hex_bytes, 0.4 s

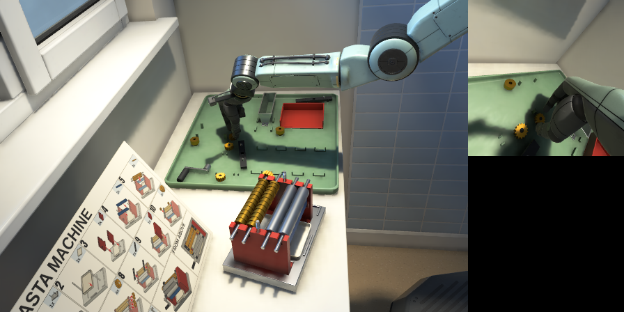R -80 681 1072, 0 100 0, -35 0 93, 15, tips 20 32 149, 20 80 150, 8 52 89, -13 48 79. Base. Camera 720, -7 59 81, 99 11 0

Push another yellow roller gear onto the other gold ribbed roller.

8018018AA8017F57FAFFF80284D7FB80E7B47FA800800800800800800800800800
